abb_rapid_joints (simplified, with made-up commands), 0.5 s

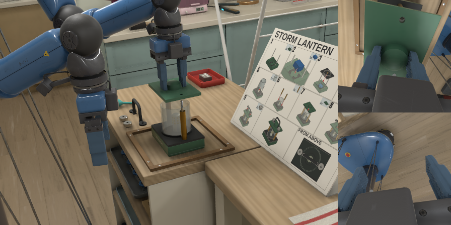R joints 27 -13 128 0 -114 -27, 312 -334 160, 1 0 -100, 0 -100 0, 94. L joints -34 23 86 0 -110 -42, 488 -54 175, 0 0 -100, -97 -25 0, 42. Torso joints 841. Base. Camera 404 -1068 539, 6 91 -40, 99 -10 -8
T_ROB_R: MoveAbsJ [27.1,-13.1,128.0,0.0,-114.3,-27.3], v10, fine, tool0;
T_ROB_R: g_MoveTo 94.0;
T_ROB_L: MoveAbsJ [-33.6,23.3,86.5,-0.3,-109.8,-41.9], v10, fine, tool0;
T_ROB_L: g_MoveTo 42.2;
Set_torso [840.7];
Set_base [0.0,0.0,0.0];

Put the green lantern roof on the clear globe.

T_ROB_L: MoveAbsJ [-33.6,22.9,85.3,-0.4,-108.2,-41.9], v30, fine, tool0;
T_ROB_L: g_MoveTo 30.0;
Set_base [0.0,-0.2,0.0];
